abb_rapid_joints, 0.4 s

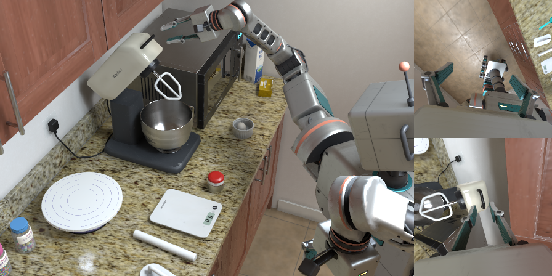R joints 58 109 -11 103 -145 104 95, 375 -780 1450, 64 -64 -43, 30 -31 90, 36. L joints 159 26 -129 68 -99 151 149, 450 289 1444, 0 0 -100, 0 -100 0, 144. Torso joints 322. Camera 876 674 2262, -31 -70 -64, -92 40 2
T_ROB_R: MoveAbsJ [58.0,109.0,-10.7,102.8,-144.9,104.4,95.3], vmax, fine, tool0;
T_ROB_R: g_MoveTo 35.6;
T_ROB_L: MoveAbsJ [159.4,26.5,-128.7,68.0,-99.2,151.4,148.8], vmax, fine, tool0;
T_ROB_L: g_MoveTo 144.0;
Set_torso [322.1];

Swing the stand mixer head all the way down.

T_ROB_R: MoveAbsJ [57.9,106.6,-12.4,100.6,-146.4,101.7,95.5], vmax, fine, tool0;
T_ROB_R: g_MoveTo 31.6;
T_ROB_L: MoveAbsJ [159.3,26.4,-128.7,67.9,-99.2,151.4,148.7], vmax, fine, tool0;
